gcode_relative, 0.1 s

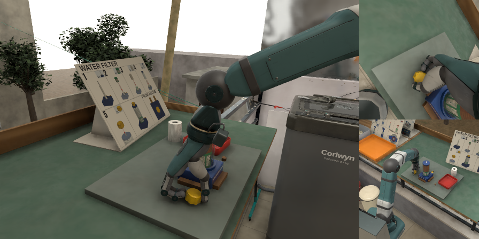R 561 69 26, -41 -4 -91, 90 10 -42, 25, tips 14 35 124, 23 73 95, 4 77 100. Base. Camera 477 495 351, 28 -90 -32, -95 -31 4

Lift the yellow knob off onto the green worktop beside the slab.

G91 G1 X0.0 Y0.0 Z0.0 A0.0 B0.0 C0.0 S10.5
